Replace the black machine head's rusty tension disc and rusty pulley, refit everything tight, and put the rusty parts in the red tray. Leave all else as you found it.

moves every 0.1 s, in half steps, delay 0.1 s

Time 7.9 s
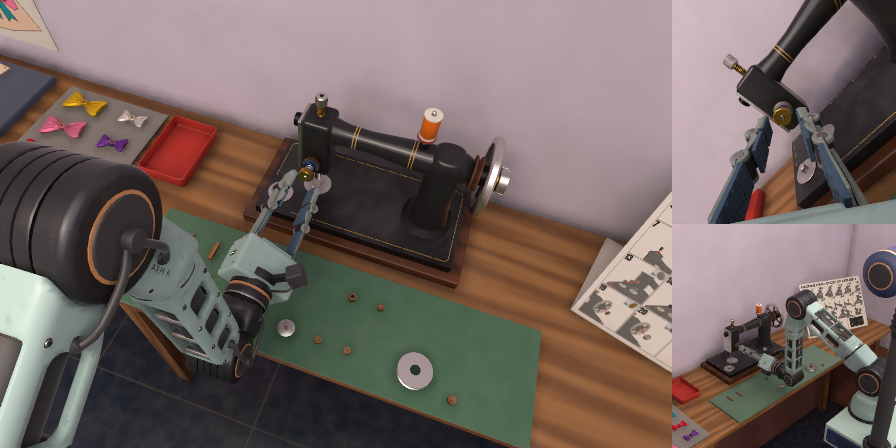C557 R494656365532500595578557473035e460569290

R506498519
R503500513
R502500506
hold
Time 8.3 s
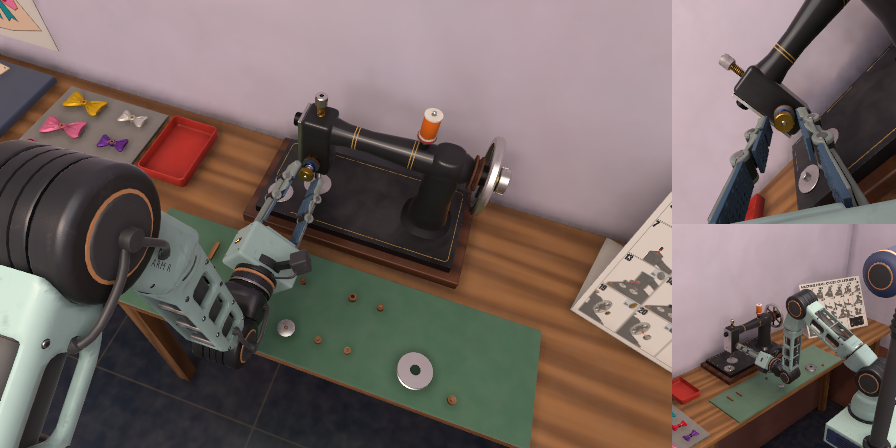C557 R495656368532501595578557473035e459569290

R500500500500500500465
hold
hold
hold
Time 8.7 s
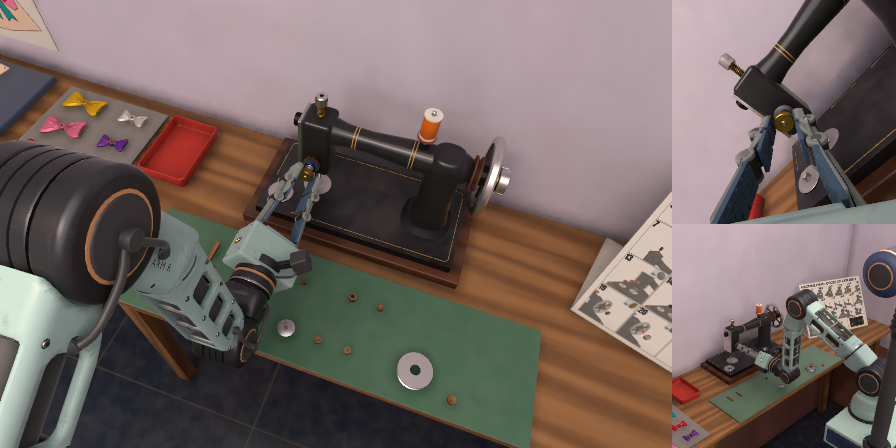C557 R495656368532501595578557473024e460569290

hold
hold
R500500500499500496500
R500500500491498468500
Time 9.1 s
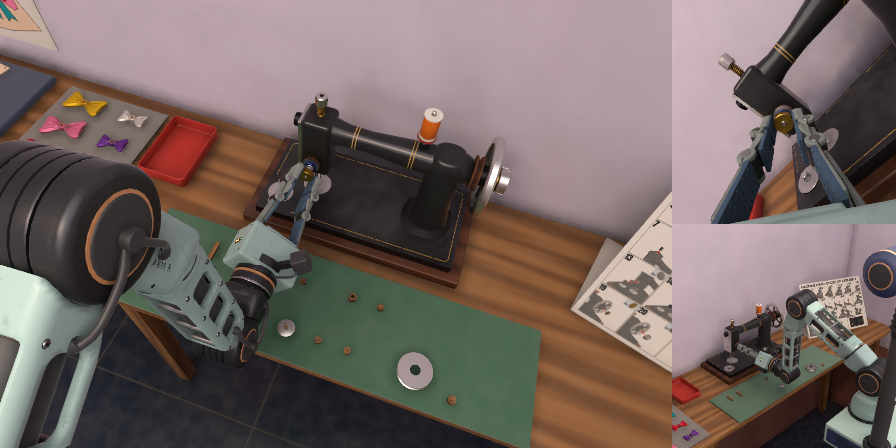C557 R495656368532501595578556473024e459569290

R500500500480500438500
R500500500474500425500
R500500500477500428514e441512514
R500500500486500457505
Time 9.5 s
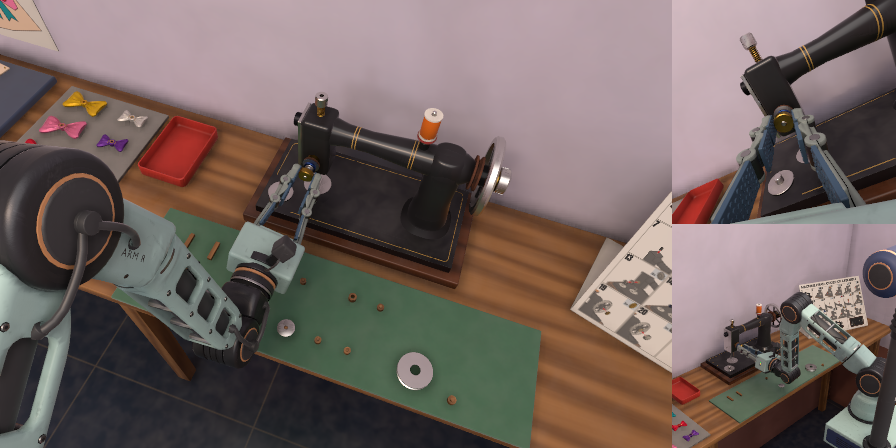C557 R495656368532500595595507468025e449571293

R500500500495500486500
R502498499
R500502500
R498516501
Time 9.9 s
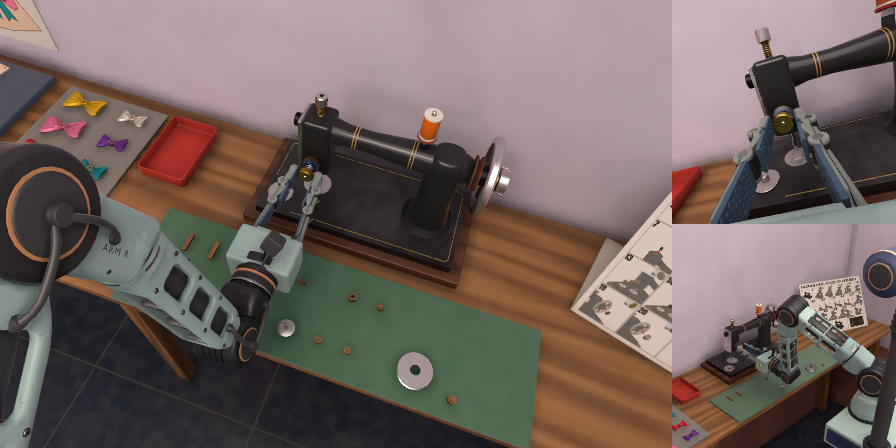C557 R495656368532500595595500468029e447572294

R497528500
R491520502
R484502506
R487470503
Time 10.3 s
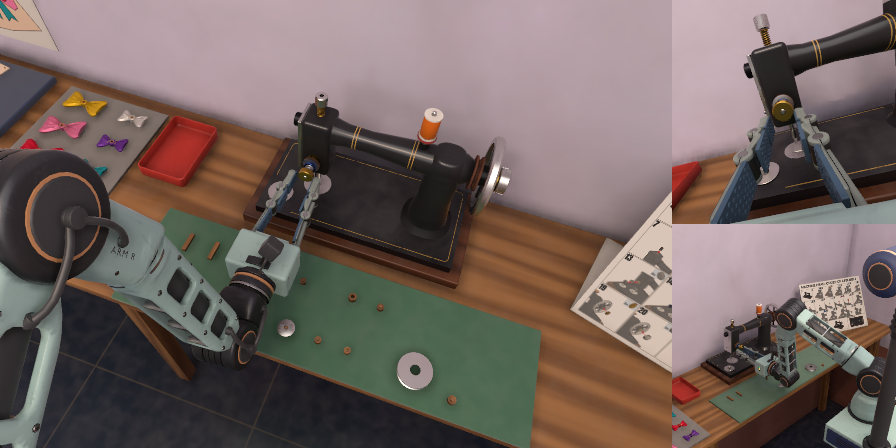C557 R494660368533501595595500467030e447575295

R491444502
R506452498
R520488493
R523530493
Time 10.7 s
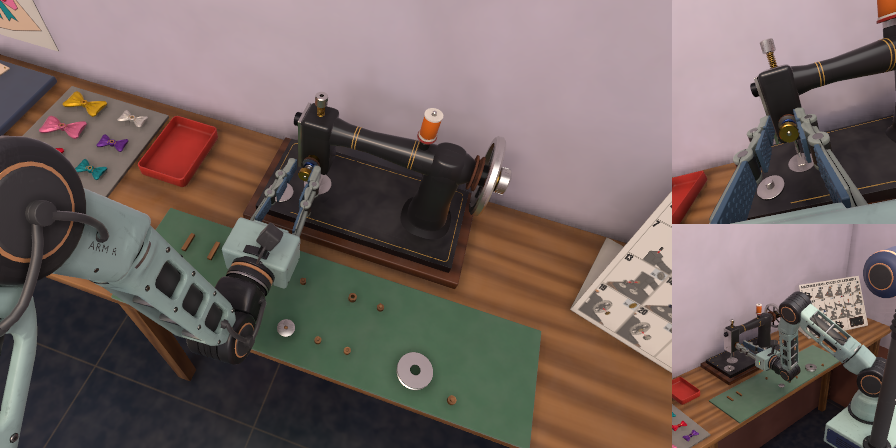C557 R496652367532501595595500468030e448568292

R509554498
R493546501
R478512506
R477470507
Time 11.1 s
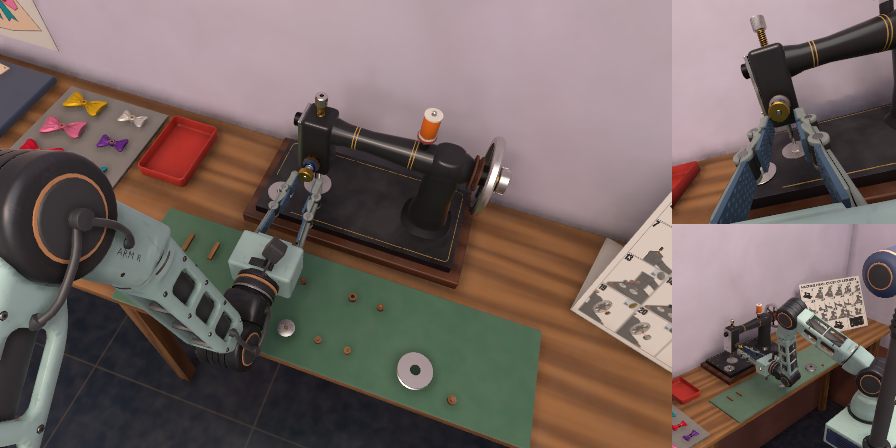C557 R494660368532500595595500468030e448575295

R491446502
R506454498
R520486493
R523528493
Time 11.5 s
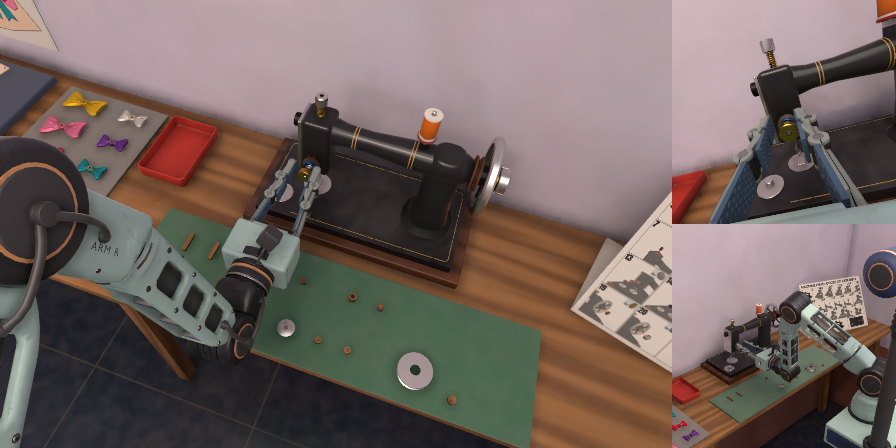C557 R496652367532501595595500468030e448568292

R509554498
R493546501
R478514506
R477470507e475472490
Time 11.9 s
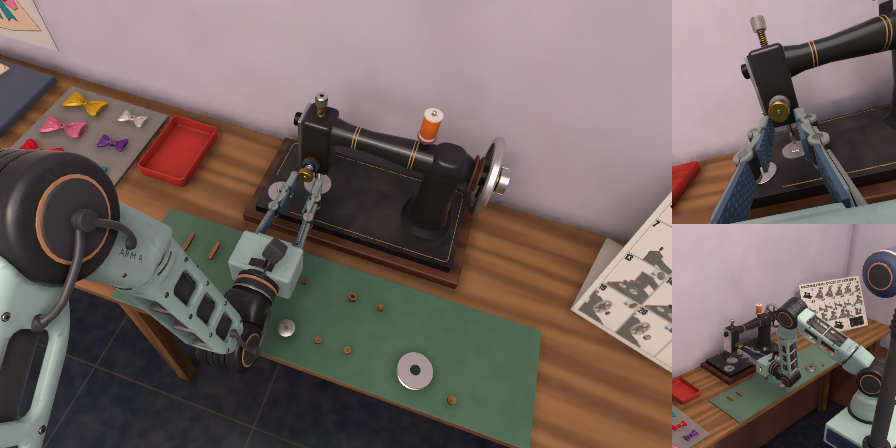C557 R494660368532500595595500468030e448575295

R491444502
R506452498
R520488493
R523530493
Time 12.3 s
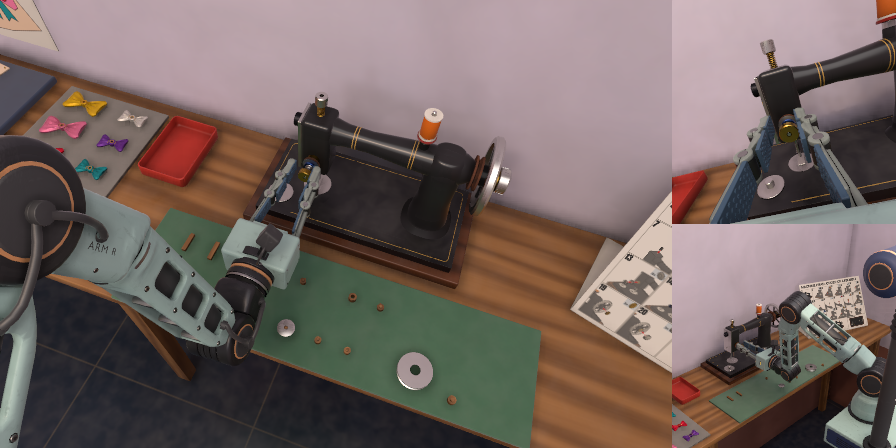C557 R496652367532500595595500468030e448568292

R509554498
R494546502
R478514506
R477470507
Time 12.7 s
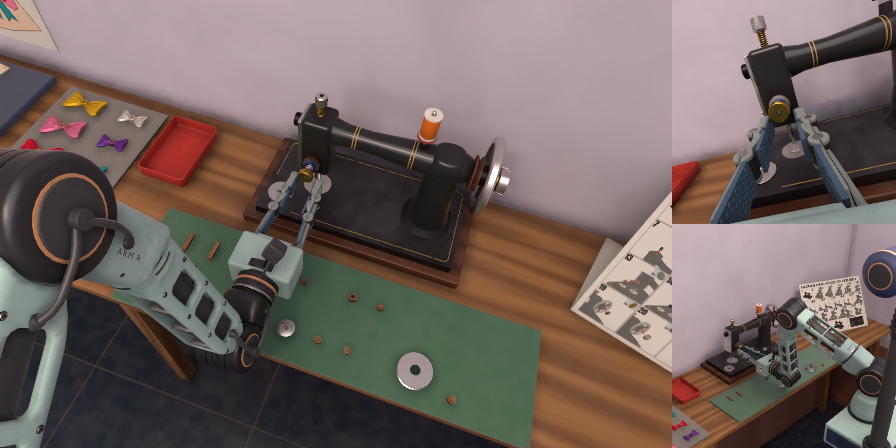C557 R494660367532500595595500468030e448575295

R490444501
R506454498
R522488494
R523530493
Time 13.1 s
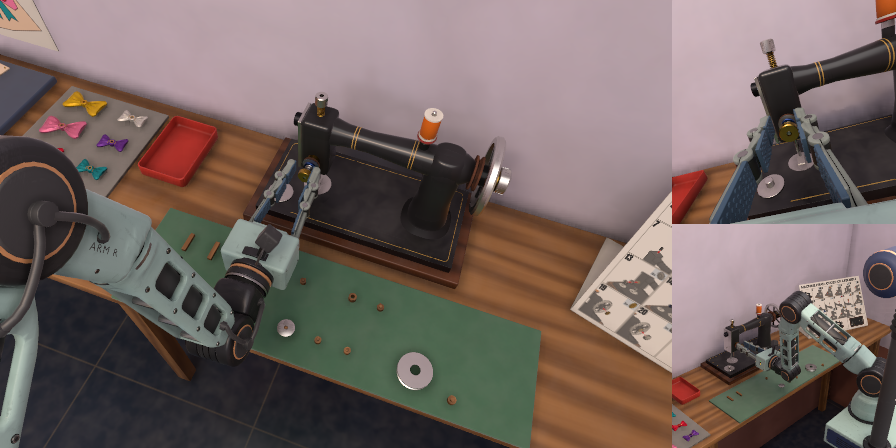C557 R496652367532501595595500468030e448568292

R509554495
R493546501
R477514507
R477470507
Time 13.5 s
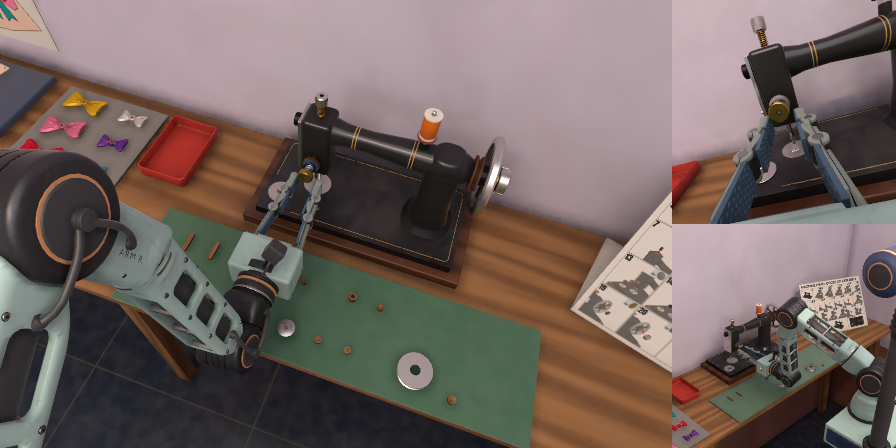C557 R494660367532500595595500468030e448575295

R491444502
R506452498
R520488493
R523530493
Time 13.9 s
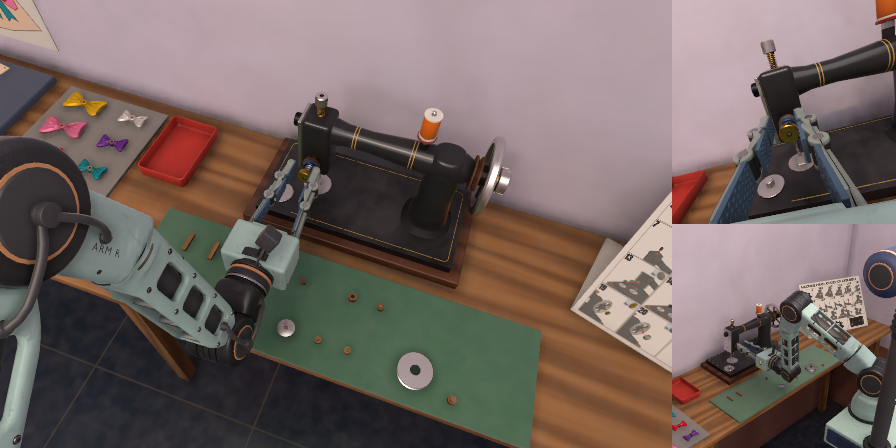C557 R495652367532501595595500468029e449568292

R509556498e504554526
R493546501
R478516506
R477484507
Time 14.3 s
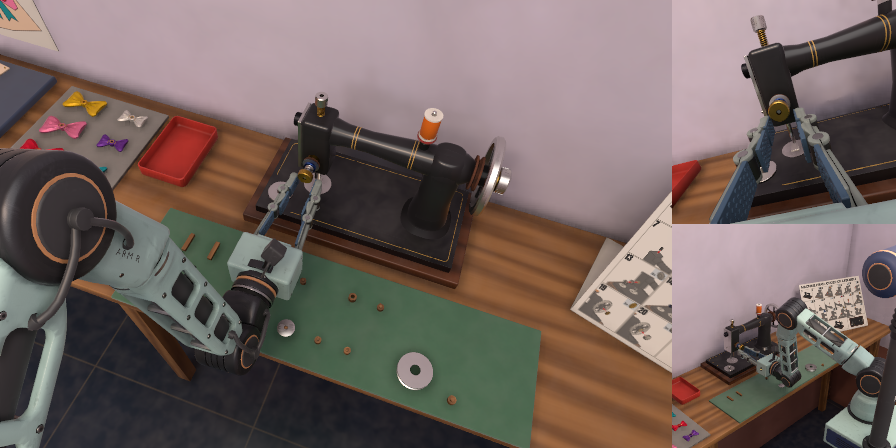C557 R494660367532500595595500468029e448575295

R490472504
R497474500
R506490498
hold
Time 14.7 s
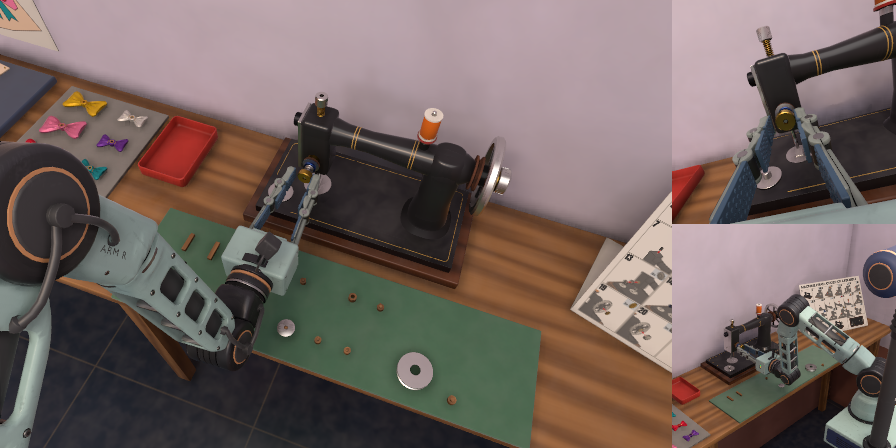C557 R494656367532501595595500468029e448571293

hold
hold
R502500499514500541500
R502500499528500584500
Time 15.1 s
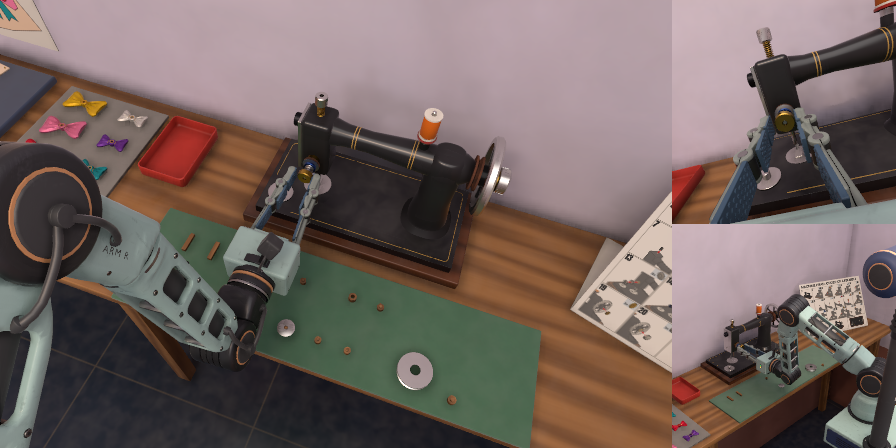C557 R494656367532500595594513468029e451571293

R503500500533500599500
R498500501530500593500
R498498501517498556500
R500498500506498519500
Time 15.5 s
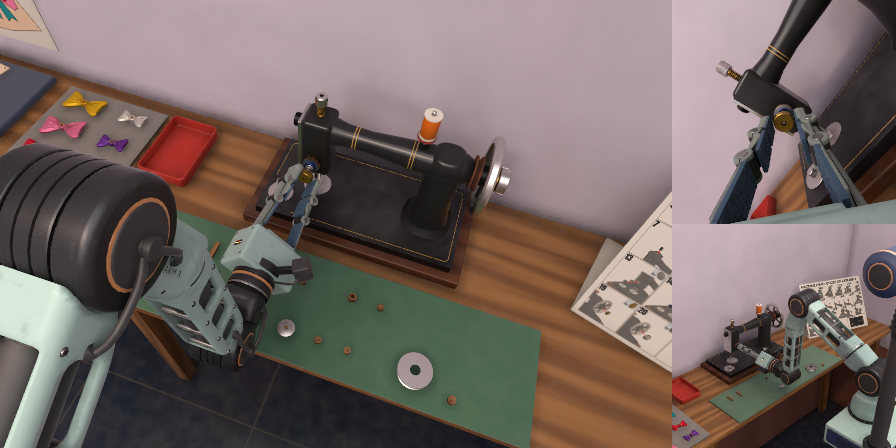C557 R495656367532500595566571477029e464569289

hold
R500502500500500500471
hold
R500500500
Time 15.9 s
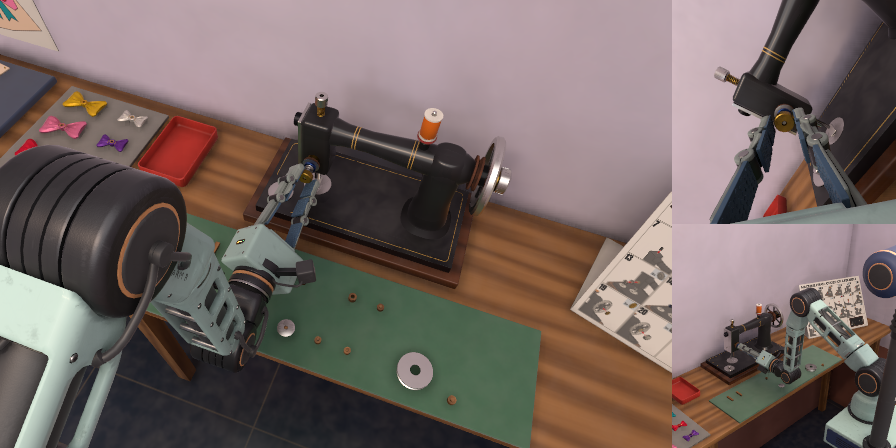C557 R495656367532500595565572478024e464569289

hold
R500500500499500496500
R499500498494500484500
R499500496490500467500
